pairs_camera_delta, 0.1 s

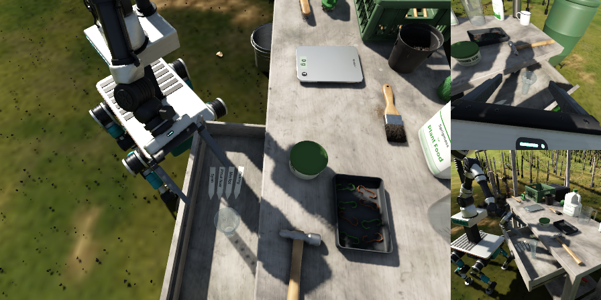R -50 79 705, 59 77 24, -71 63 -31, 128. Camera 1638, -6 -46 -88

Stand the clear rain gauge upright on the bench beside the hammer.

position x=+14 y=+54 z=+34 rotation rx=+2.1 ry=+0.8 rz=+2.8
